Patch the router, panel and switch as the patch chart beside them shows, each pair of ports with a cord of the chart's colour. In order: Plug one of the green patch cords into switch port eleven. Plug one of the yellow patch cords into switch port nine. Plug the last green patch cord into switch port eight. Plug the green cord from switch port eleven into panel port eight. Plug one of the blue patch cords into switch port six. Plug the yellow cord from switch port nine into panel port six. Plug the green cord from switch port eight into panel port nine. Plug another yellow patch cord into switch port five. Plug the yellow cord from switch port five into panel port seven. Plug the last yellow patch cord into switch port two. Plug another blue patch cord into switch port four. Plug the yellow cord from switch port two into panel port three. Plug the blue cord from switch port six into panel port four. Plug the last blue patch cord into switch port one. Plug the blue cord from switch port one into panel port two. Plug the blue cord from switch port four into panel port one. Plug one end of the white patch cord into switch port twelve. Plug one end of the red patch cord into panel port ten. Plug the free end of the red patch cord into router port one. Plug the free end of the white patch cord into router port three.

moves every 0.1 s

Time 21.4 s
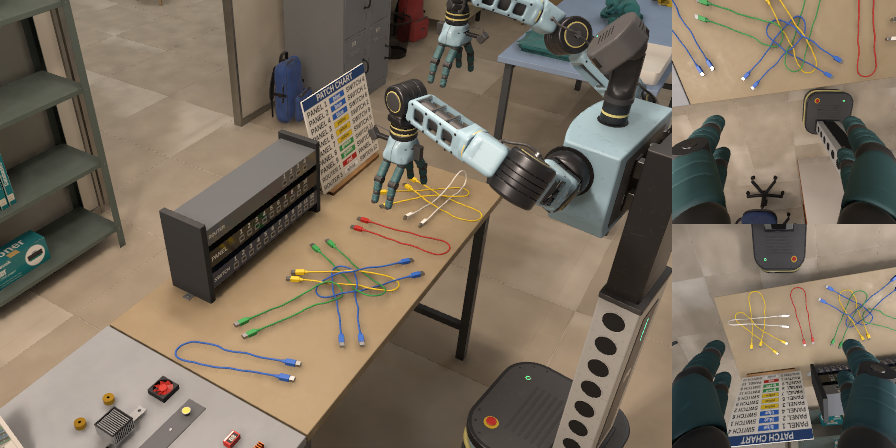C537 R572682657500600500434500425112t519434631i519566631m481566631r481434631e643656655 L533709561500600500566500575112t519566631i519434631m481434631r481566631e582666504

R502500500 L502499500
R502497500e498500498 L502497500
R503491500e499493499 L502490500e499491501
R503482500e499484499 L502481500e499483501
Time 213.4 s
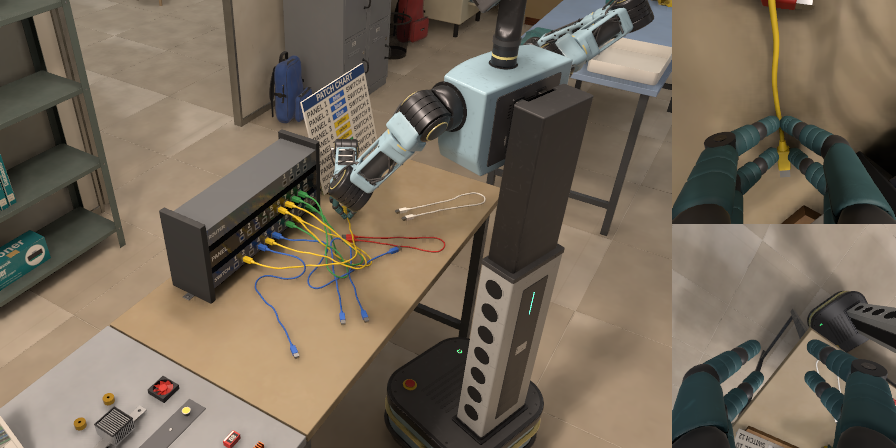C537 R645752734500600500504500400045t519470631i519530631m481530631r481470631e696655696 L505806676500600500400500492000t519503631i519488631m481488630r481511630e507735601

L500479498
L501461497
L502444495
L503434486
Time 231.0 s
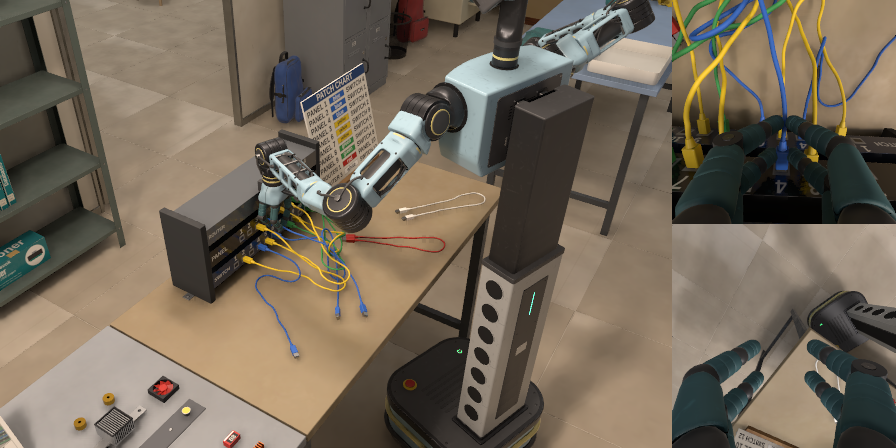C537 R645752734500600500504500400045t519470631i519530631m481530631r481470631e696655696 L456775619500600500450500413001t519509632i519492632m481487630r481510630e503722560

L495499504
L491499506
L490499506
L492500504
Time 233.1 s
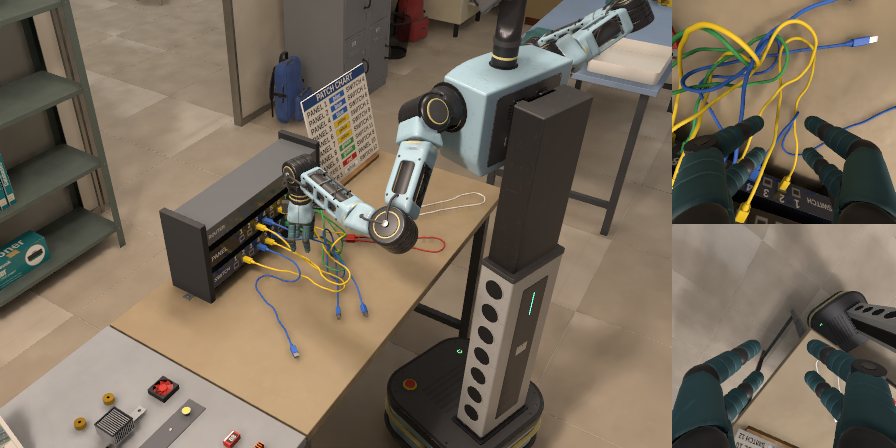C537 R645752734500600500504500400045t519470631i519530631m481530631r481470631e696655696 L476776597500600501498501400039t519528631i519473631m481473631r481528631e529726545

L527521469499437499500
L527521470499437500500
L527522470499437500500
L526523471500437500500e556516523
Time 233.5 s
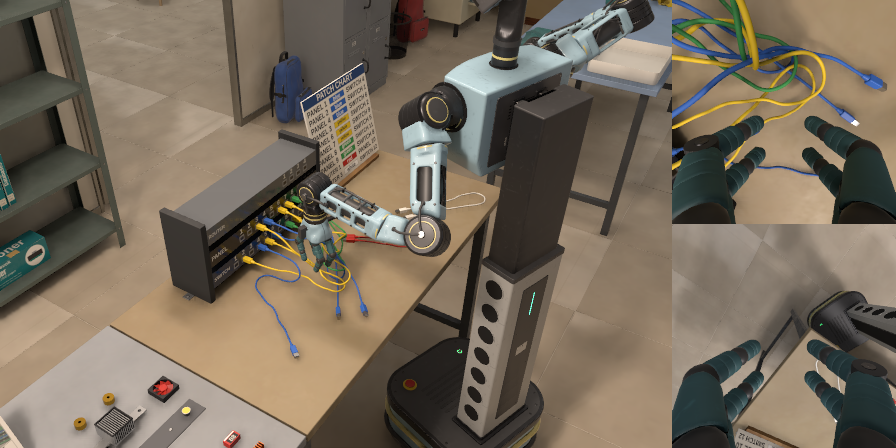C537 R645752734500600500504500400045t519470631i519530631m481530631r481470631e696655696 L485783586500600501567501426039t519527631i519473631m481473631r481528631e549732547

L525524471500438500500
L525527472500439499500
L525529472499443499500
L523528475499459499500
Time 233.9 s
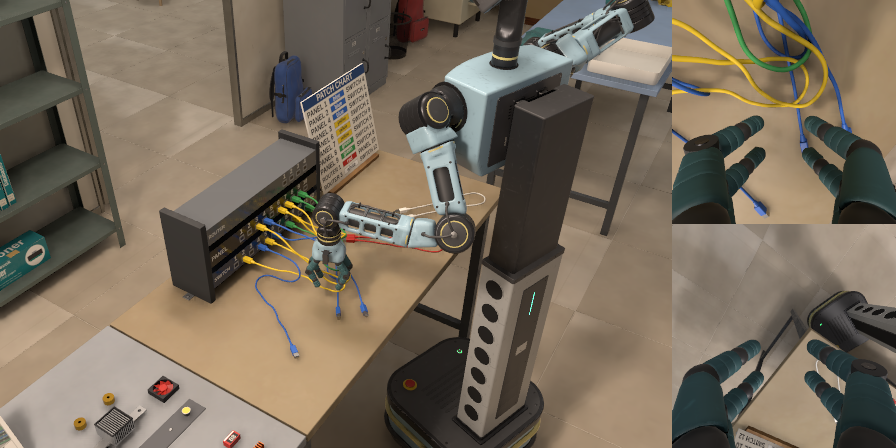C537 R645752734500600500504500400045t519470631i519530631m481530631r481470631e696655696 L494793577500600501599500489039t519527631i519473631m481473631r481528631e566737557

L519525479499478500500
L512516486
L505508493500498500500
hold
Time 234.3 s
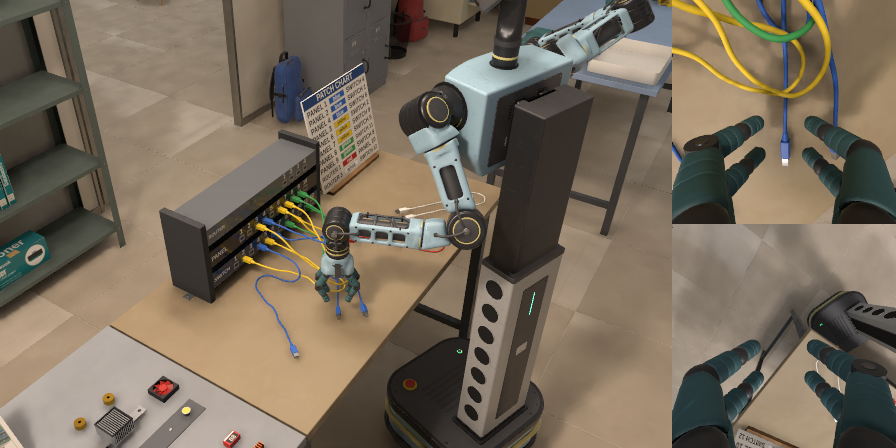C537 R645752734500600500504500400045t519470631i519530631m481530631r481470631e696655696 L498798572500600500600500501039t519527631i519473631m481473631r481528631e573736561

L499501500500500500500
hold
Lt500493500i500508500m500508500r500492500
L500500499t500482500i500511501m500512500r500488500
Lt500482500m500512500r500488500
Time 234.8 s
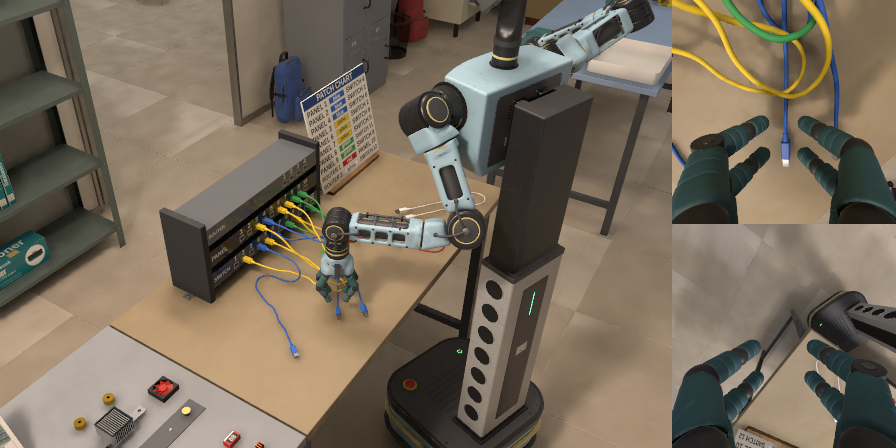C537 R645752734500600500504500400045t519470631i519530631m481530631r481470631e696655696 L498798572500600500600500501027t519521631i519478631m481478631r481522631e573736561

Lt500484499i500511500m500512499r500488499
Li500513498m500513498r500487498
Li500512497m500513497r500487497
hold
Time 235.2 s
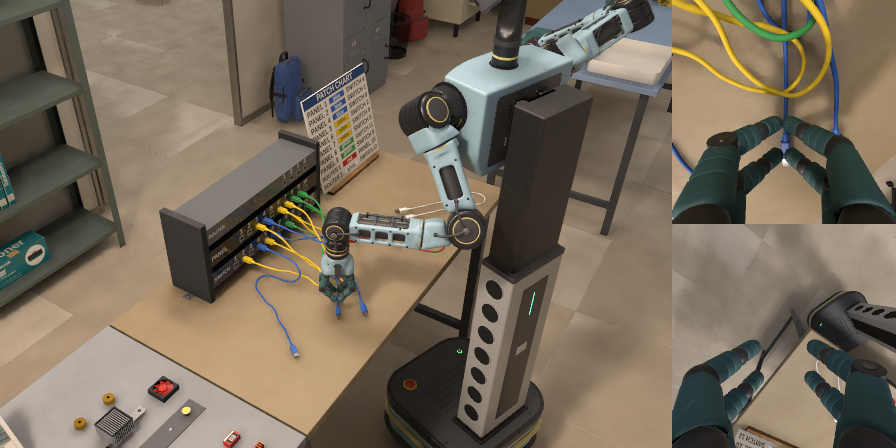C537 R645752734500600500504500400045t519470631i519530631m481530631r481470631e696655696 L498798572500600500600500501000t519506630i519492630m481493629r481507629e573736561

hold
hold
Li500503499
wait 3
L501503498500500494500
L501505496500500488500
L502506495500500485500
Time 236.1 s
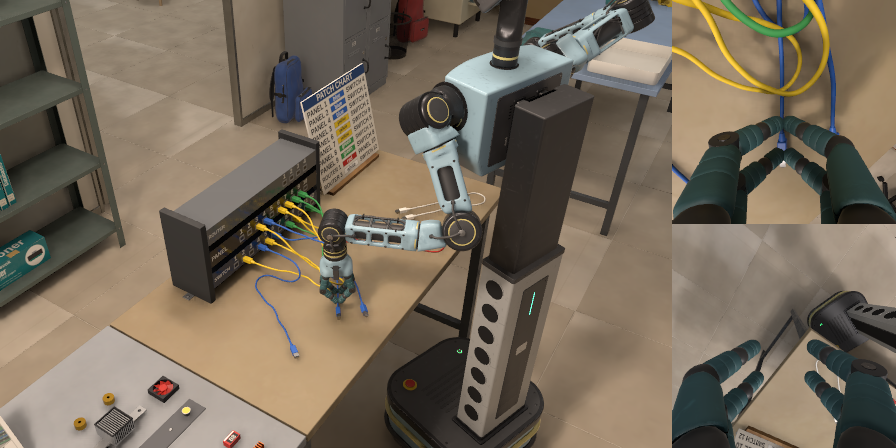C537 R646752734500600500504500400045t519470631i519530631m481530631r481470631e696655696 L499799571508600500600492501000t519506630i519492630m481494629r481507629e570737560

L501506495500500485500
L501508496500500490500
L500509497
L501508499500500498500
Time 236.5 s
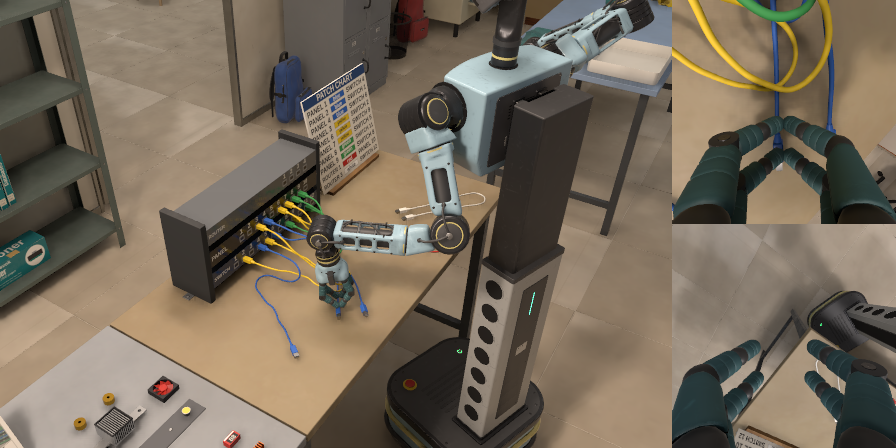C537 R645752734500600500504500400045t519470631i519530631m481530631r481470631e696655696 L499802570519598501598481501000t519506630i519492630m481494629r481507629e564739559

L500505500
L498503500
L495502499m500503499
L493502499500500497500
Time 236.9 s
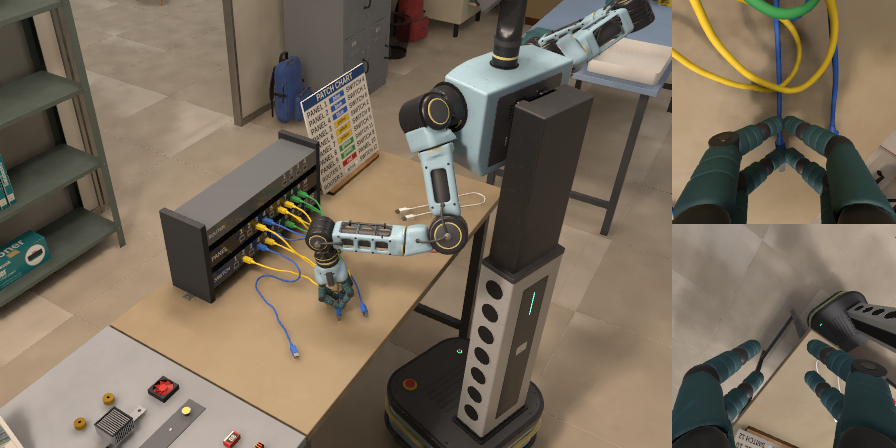C537 R646752734500600500504500400045t519470631i519530631m481530631r481470631e696655696 L499803570520598500598480501000t519506630i519492630m481495628r481507630e562739559

L492502499500500495500
L491502499500500493500
L491503499500500492500
L492503499m500502499
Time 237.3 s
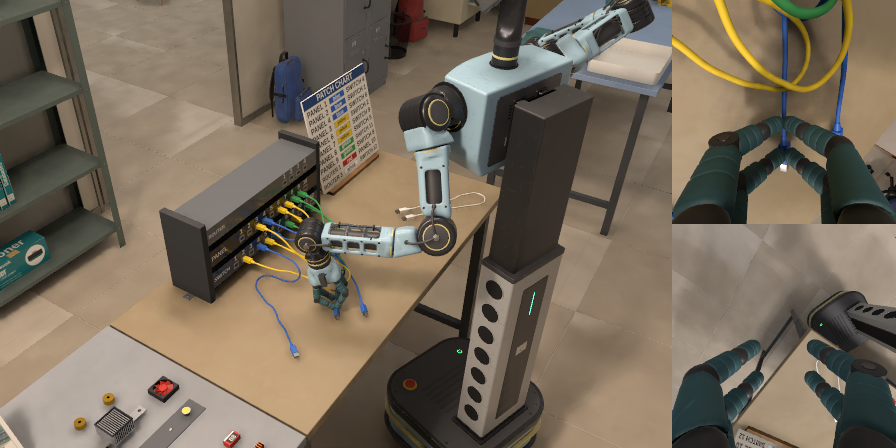C537 R645752734500600500504500400045t519470631i519530631m481530631r481470631e696655696 L496803570528596500596472501000t519506630i519492630m481495629r481507630e556740559

L493503500r500494497
L495503500499502502500m500503499r500491496
L497503500497504506500m500503499r500490496
L501503500493507512500m500505498
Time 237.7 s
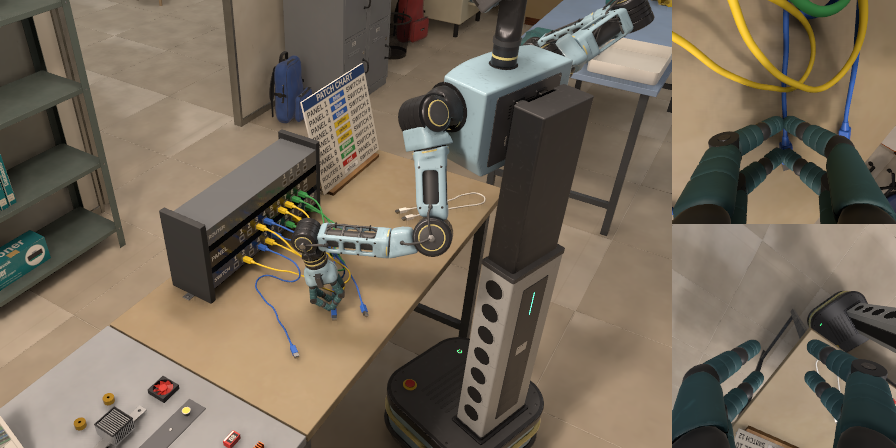C537 R645752734500600500504500400045t519470631i519530631m481530631r481470631e696655696 L494804570525597497597475499000t519506630i519492630m481494629r481504628e554740559

L503503501490509518500m500504498r500496498
L505504501488509521500m500504498
L505505501486508521500r500497499
L504504501486505515500m500505498r500496499
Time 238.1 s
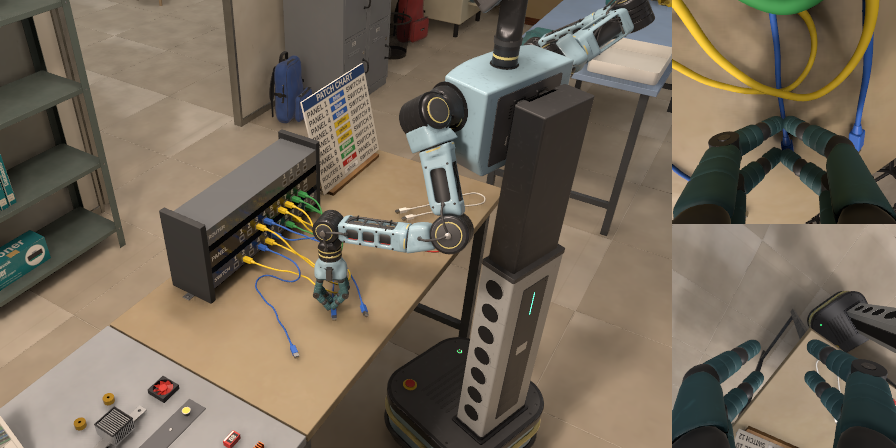C537 R646752734500600500504500400045t519470631i519530631m481530631r481470631e696655696 L495804570502598480600497491000t519506630i519492630m481491630r481503627e564738558

L502503500486501508500r500496500
L500502500487499504500
L499501500487498502500r500497500
L499501499490498501500t500499499r500499499
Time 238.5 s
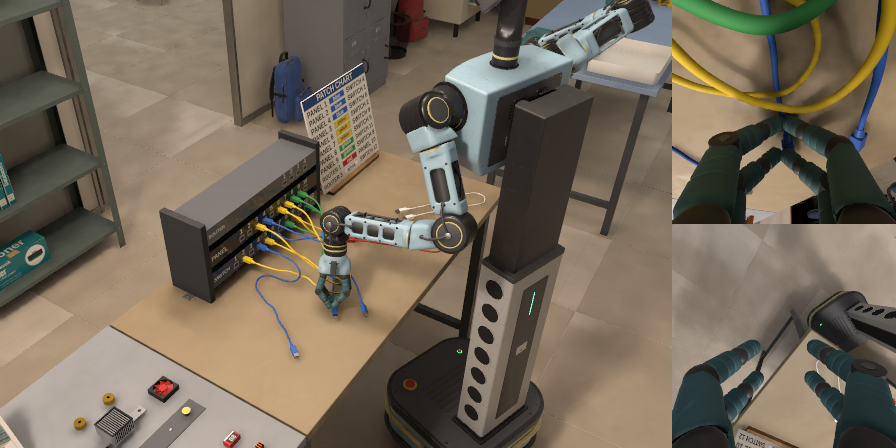C537 R646752734500600500504500400045t519470631i519530631m481530631r481470631e696655696 L496804571497594465600500491000t519506630i519492630m481491630r481504629e566738559

hold
hold
Lt499498499
Lt499497500r500498499
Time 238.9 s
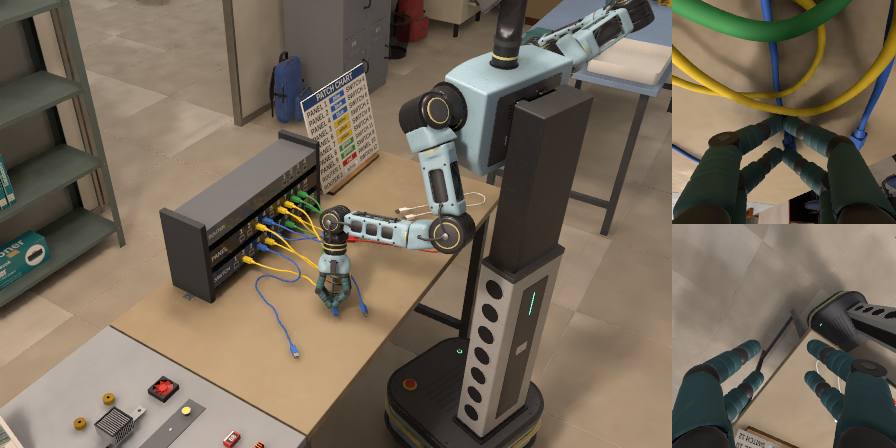C537 R645752734500600500504500400045t519470631i519530631m481530631r481470631e696655696 L496804571497593462600500492000t518506630i519493630m481492630r481505629e565739560

Li500503499
Lt500498500i500506499
Li500504499
Lt501499500i500503499
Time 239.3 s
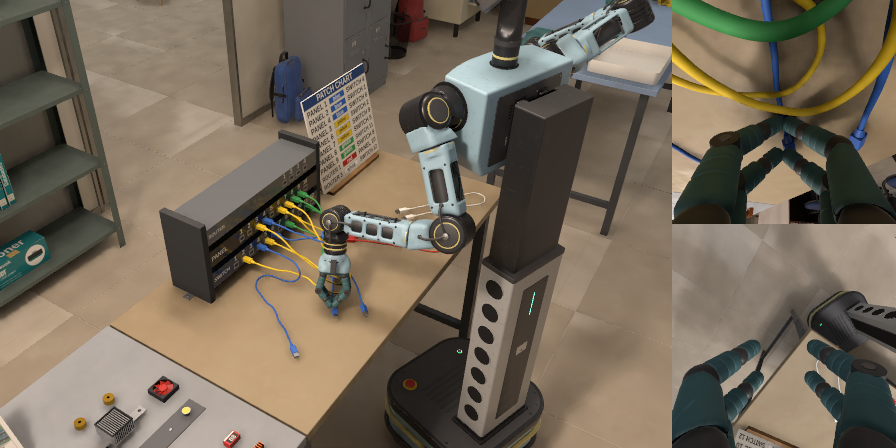C537 R646752734500600500504500400045t519470631i519530631m481530631r481470631e696655696 L496804571497593462600500492000t518506630i519493630m481492630r481505629e565739560

Li500505497m500490501r500512502
Lt501499499i500504498m500488501
Li500503499r500513502
hold
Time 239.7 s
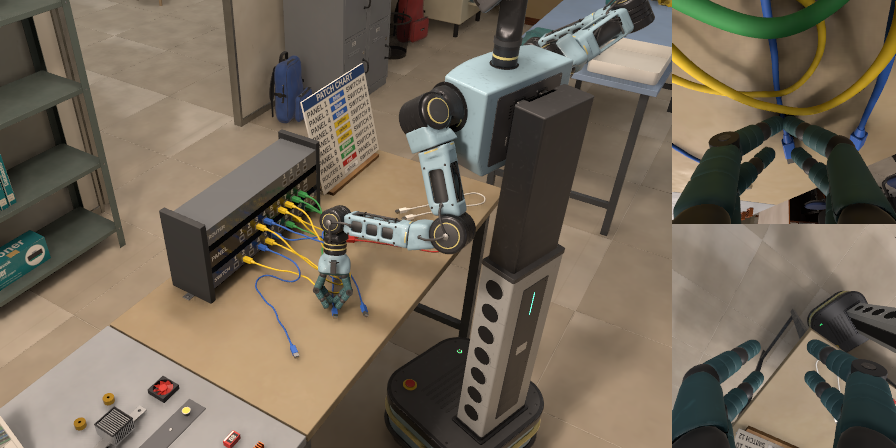C537 R646752734500600500504500400045t519470631i519530631m481530631r481470631e696655696 L496804570497593462600500492000t519506630i519493630m481482631r481517631e565739560

hold
Lt501498499
hold
Lt500497500
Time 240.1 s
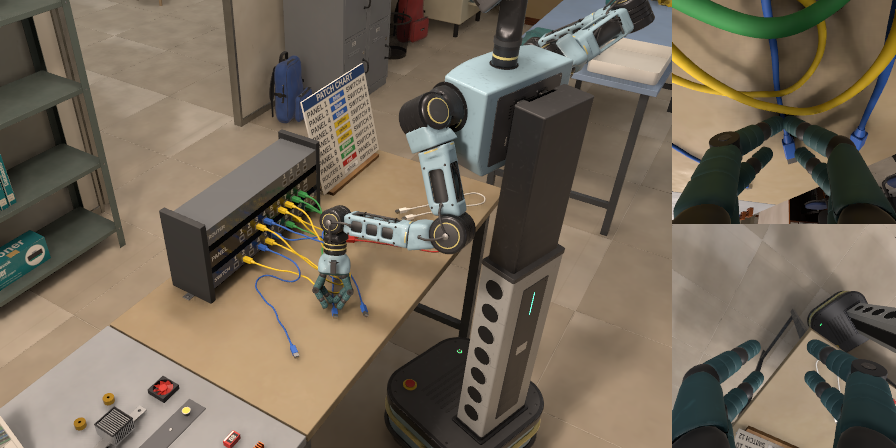C537 R645752734500600500504500400045t519470631i519530631m481530631r481470631e696655696 L495804570497593462600500492000t519506630i519493630m481480631r481519631e565739560

hold
Lt499496500
hold
hold
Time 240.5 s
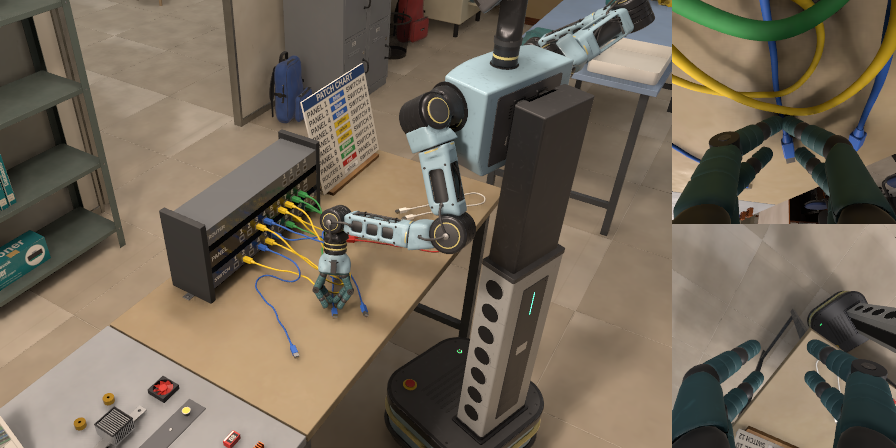C537 R646752734500600500504500400045t519470631i519530631m481530631r481470631e696655696 L496804571497593462600500492000t518505630i519492630m481480631r481519631e565739560

Lt499498499
Lt500499498
L499503497503500500500t500496501i500503501m500505500r500495500
L500505496515498499500t501497501
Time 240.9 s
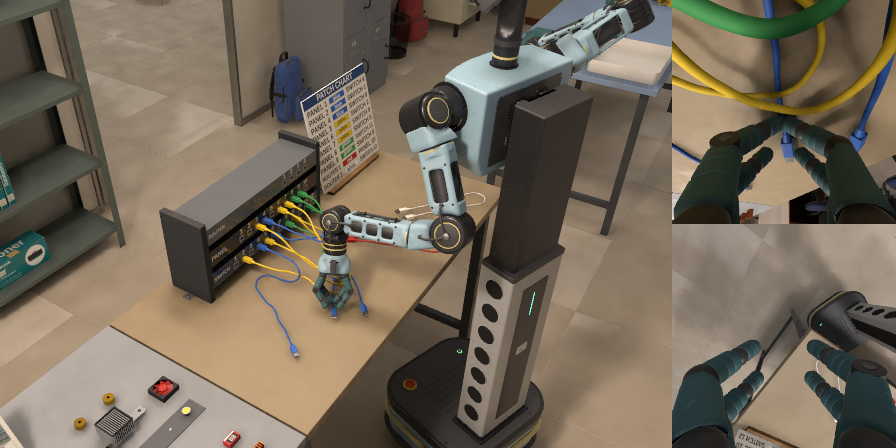C537 R646752734500600500504500400045t519470631i519530631m481530631r481470631e696655696 L496804571497593464600500492000t518505631i519492631m481482631r481518631e565739560

L501507495526496498500i500503501r500495500
L500508495529496498500t501496500i500505500m500505500r500495500
L499507496523497498500i500506499m500505500r500495500
L499505497513498499500i500507499r500495500
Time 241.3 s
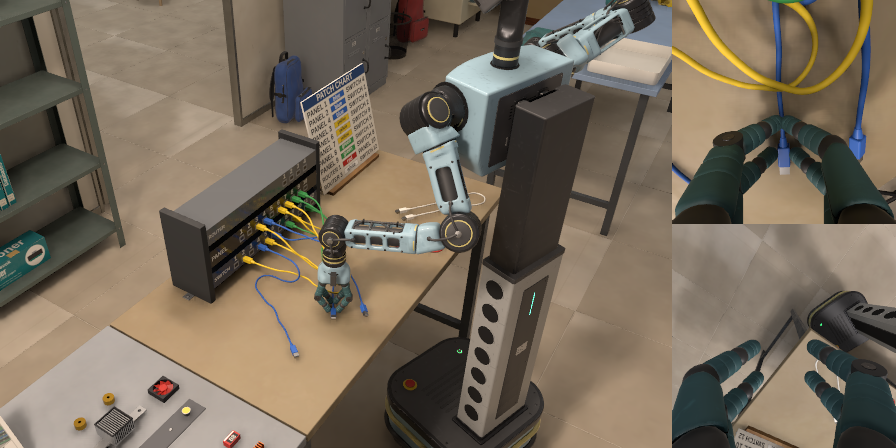C537 R646752734500600500504500400045t519470631i519530631m481530631r481470631e696655696 L496805569500600494600500496000t518504632i519492632m481486631r481514632e569736558

Lm500501500r500499500
L499504500t500484491i500523487m500520490r500479490
Lt500473482i500538472m500536477r500463476
L499504500500500500500t500466474i500545459m500544465r500456464
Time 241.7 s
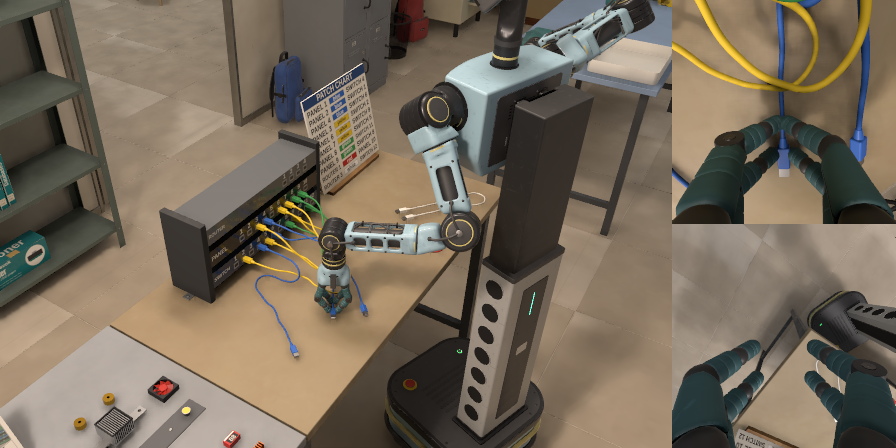C537 R646752734500600500504500400045t519470631i519530631m481530631r481470631e696655696 L496805570500600497600500497000t518503632i519493632m481488631r481511631e569736558

Li500545459
L500503500
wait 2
L495494492
L490486483500502500500
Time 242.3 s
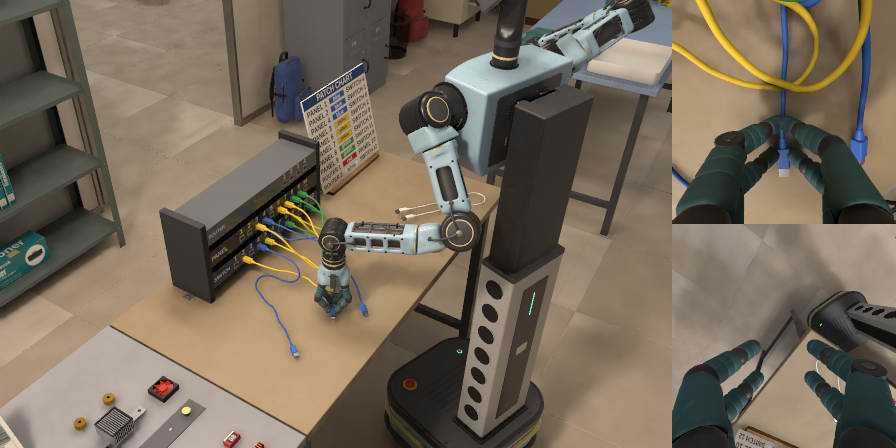C537 R646752734500600500504500400045t519470631i519530631m481530631r481470631e696655696 L496805569500600497600500497000t518503632i519493632m481488631r481511631e569736558

L478481476500513500500
L469481476500526500500
L463484482500538500500
L462487488500546500500
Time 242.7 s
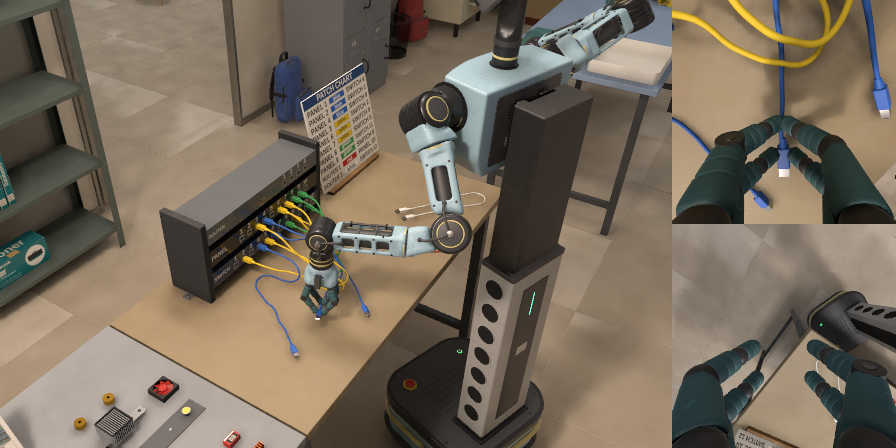C537 R645752734500600500504500400045t519470631i519530631m481530631r481470631e696655696 L486799562499600497596500472000t518503632i519493632m481488631r481511631e561733550

L462490496500549500500
L462491502500551499500
L463492508500551499500
L464493512500551499500
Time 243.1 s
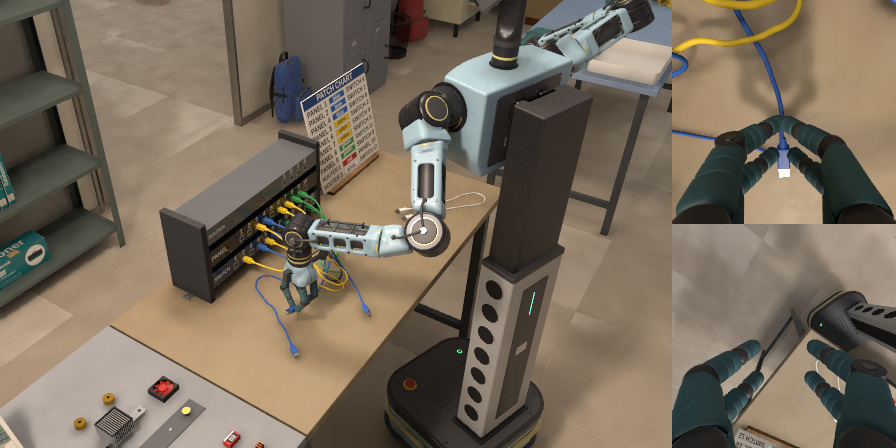C537 R645752734500600500504500400045t519470631i519530631m481530631r481470631e696655696 L473795561499600498563500423000t518502632i519493632m481488631r481511631e546727542

L466493516501551500500
L467494519501551500500
L469494522500551500500
L470494524500550500500
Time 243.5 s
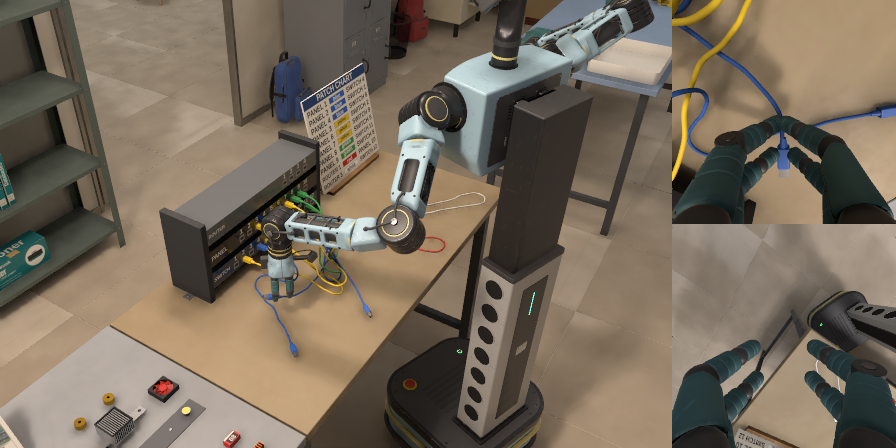C537 R645752734500600500504500400045t519470631i519530631m481530631r481470631e696655696 L461794568499600500507500400000t518502631i519493632m481488631r481511631e531722540

L472494527500550500500
L474495531500548500500
L472497536500538500500
L470498538500526500500
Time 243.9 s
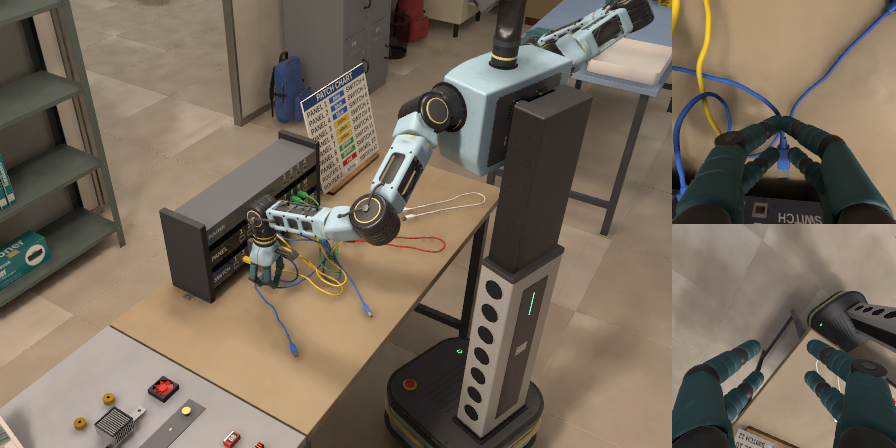C537 R645752734500600500504500400045t519470631i519530631m481530631r481470631e696655696 L453792577500600500457500410000t518502631i519493632m481488631r481511631e517717543

L470500534500513500500
L473501527
L483501516
L492500507
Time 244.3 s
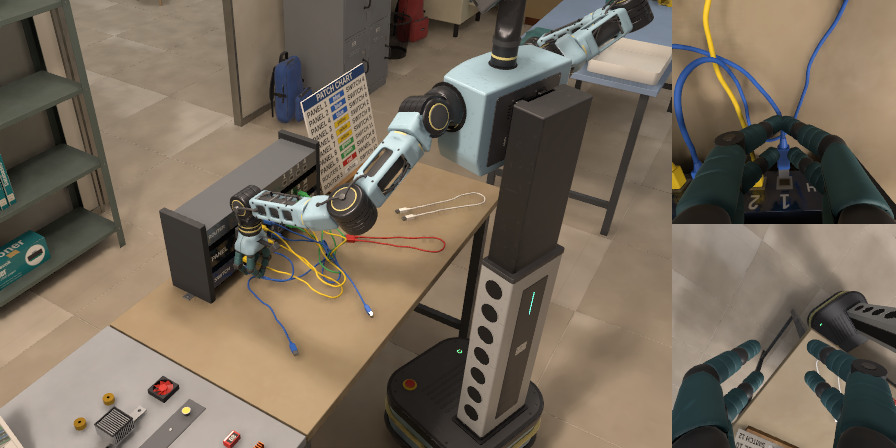C537 R645752734500600500504500400045t519470631i519530631m481530631r481470631e696655696 L442793589500600500443500418000t518502631i519493632m481488631r481511631e506717552

hold
hold
hold
hold
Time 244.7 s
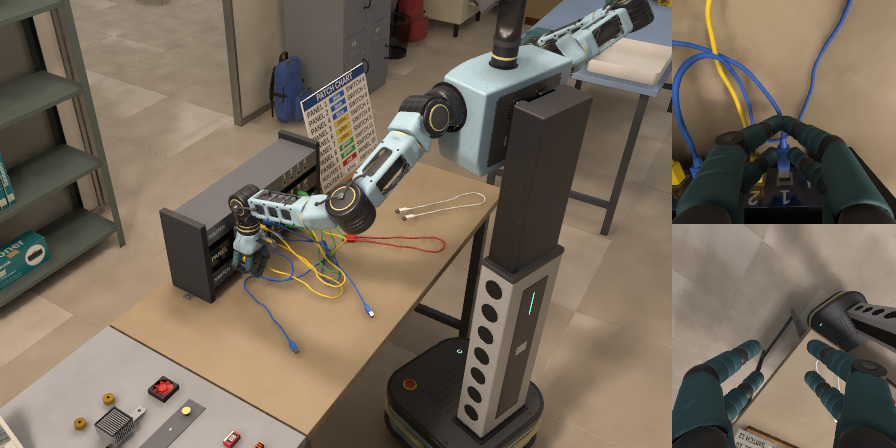C537 R645752734500600500504500400045t519470631i519530631m481530631r481470631e696655696 L441793589500600500443500418000t518502631i519493632m481488631r481511631e505717553

hold
L501500500
hold
hold
L501499500
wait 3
L500499499498500497500
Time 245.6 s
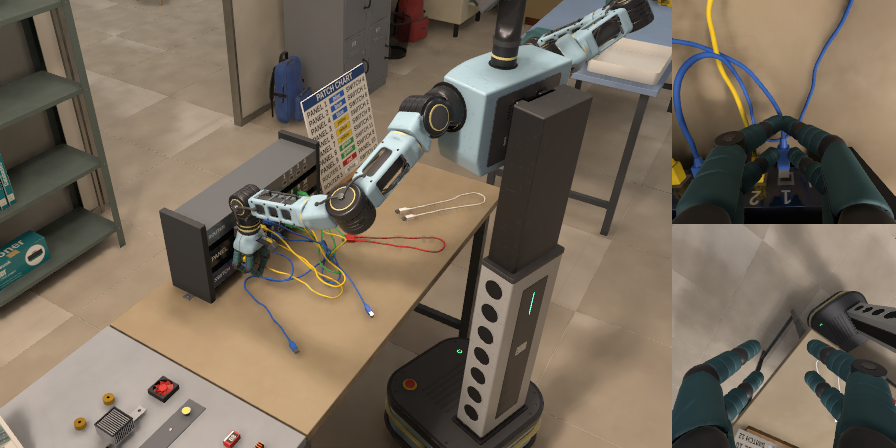C537 R645752734500600500504500400045t519470631i519530631m481530631r481470631e696655696 L442793589500600500443500418000t518502631i519493632m481488631r481511631e505717553

L498499499496499494500
L497498500
L496499501498499497500
L496499502
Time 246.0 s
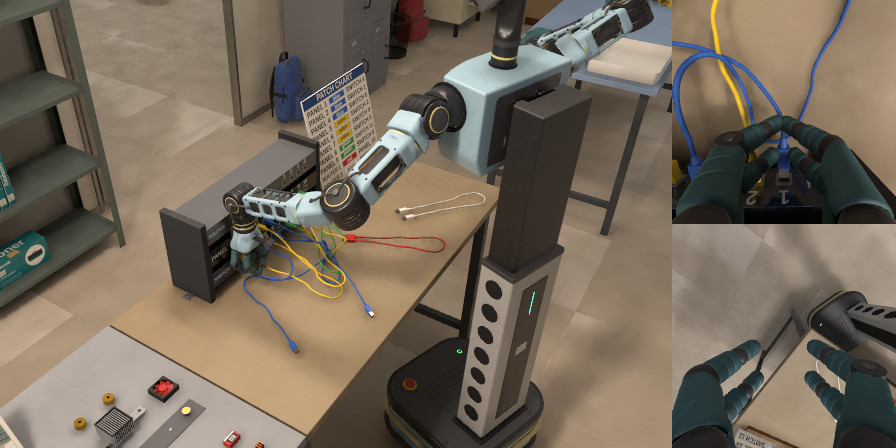C537 R645752734500600500504500400045t519470631i519530631m481530631r481470631e696655696 L441793590506600496444500417000t518502631i519493632m481488631r481511631e502717556

L496499502
L496499503
L495499503500500501500
L495500503502500503500
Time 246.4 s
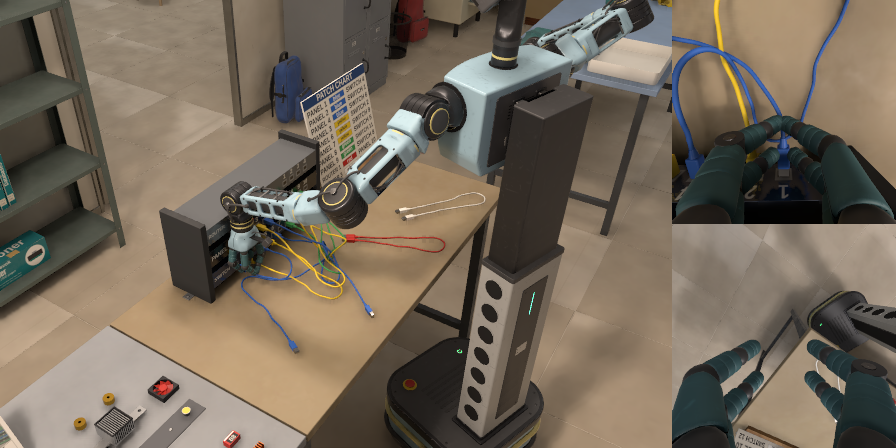C537 R645752734500600500504500400045t519470631i519530631m481530631r481470631e696655696 L439793590506600496444500417000t518502631i519493632m481488631r481511631e501717558

L495499503503500505500
L496499503504500505500
L496498502503500504500
hold
